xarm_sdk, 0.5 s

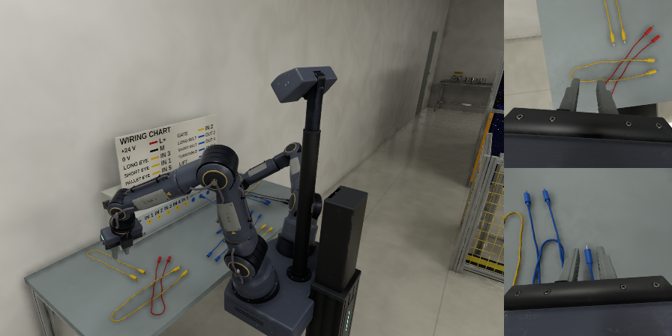R 493 -176 58, 3 71 -71, 100 -5 0, 26. L 408 407 253, 37 -7 -93, -21 -98 0, 26. Base. Camera -421 873 890, 53 -76 -37, -81 -58 2
right.set_servo_cartesian([493.0, -176.4, 58.2, -180.0, -44.9, 87.3])
right.set_gripper_position(198)
left.set_servo_cartesian([407.9, 407.1, 253.4, -179.7, -22.0, -12.1])
left.set_gripper_position(200)
base.move(0.0, 0.0, 0.0)

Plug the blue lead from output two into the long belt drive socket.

right.set_servo_cartesian([493.2, -172.4, 41.2, -179.9, -44.9, 90.9])
left.set_servo_cartesian([407.9, 406.9, 253.5, -179.8, -22.0, -12.1])
base.move(0.2, 0.0, 0.0)
